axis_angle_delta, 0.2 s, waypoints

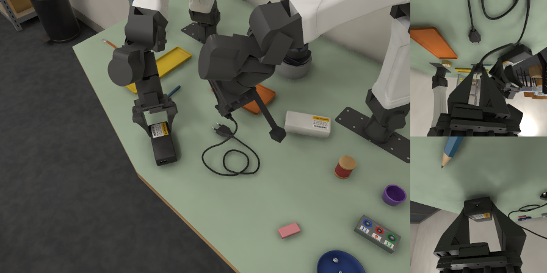R 441 -94 21, 28 48 -83, -86 51 1, 50. L 342 44 118, -7 -58 -81, 98 -18 5, 17. Camera 699 357 643, -41 -45 -79, -71 71 -3

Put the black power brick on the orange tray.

right position: -1.1 -0.3 2.7; rotation: -0.06 0.04 1.00 3.0; gripper: 4.0
left position: 0.0 0.0 0.0; gripper: 0.7
